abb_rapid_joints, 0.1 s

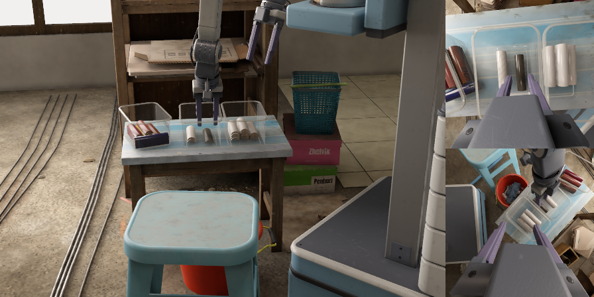R joints -17 47 122 -95 -18 31, 629 -1 592, 5 34 -94, 99 -14 0, 60. L joints -4 81 91 -60 -15 21, 742 97 409, 24 -25 -94, -70 -71 1, 34. Torso joints 504. Camera -423 1443 1044, 59 -72 -38, -78 -63 -1
T_ROB_R: MoveAbsJ [-16.7,47.3,122.4,-94.6,-18.4,30.8], vmax, fine, tool0;
T_ROB_R: g_MoveTo 60.4;
T_ROB_L: MoveAbsJ [-4.0,80.9,91.5,-60.4,-15.2,20.6], vmax, fine, tool0;
T_ROB_L: g_MoveTo 34.4;
Set_torso [504.3];

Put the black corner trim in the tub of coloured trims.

T_ROB_L: MoveAbsJ [-4.3,86.7,85.3,-60.7,-15.0,21.2], vmax, fine, tool0;
